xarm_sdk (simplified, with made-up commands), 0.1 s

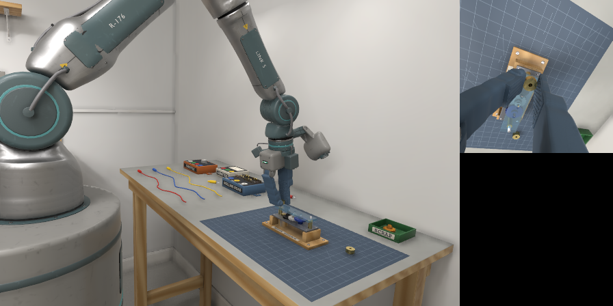R 599 -25 75, 17 3 -98, 98 13 17, 17. Base. Camera 35 -644 344, 52 84 -17, 85 -52 4
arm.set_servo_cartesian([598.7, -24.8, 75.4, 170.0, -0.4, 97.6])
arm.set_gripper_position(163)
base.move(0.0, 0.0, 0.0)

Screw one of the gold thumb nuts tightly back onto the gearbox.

arm.set_servo_cartesian([598.6, -28.5, 75.1, 170.6, -0.4, 71.8])
arm.set_gripper_position(0)
base.move(0.0, -0.1, 0.0)
